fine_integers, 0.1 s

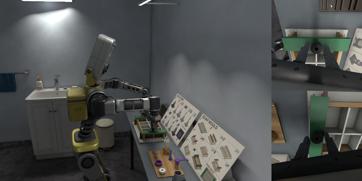R 463 -5 903, 0 0 -100, -12 99 0, 39. L 500 271 902, 0 0 -100, 94 -35 0, 39. Base. Camera -83 -1272 1620, 29 91 -29, 95 -30 0
46286,-518,90318,-1820,31345,-6,3928,50006,27129,90188,25732,17953,6,3914,0,0,0

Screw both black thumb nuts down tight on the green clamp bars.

46261,-498,90291,-1808,31352,-10,28,49999,27125,90206,25726,17963,8,14,0,2,0
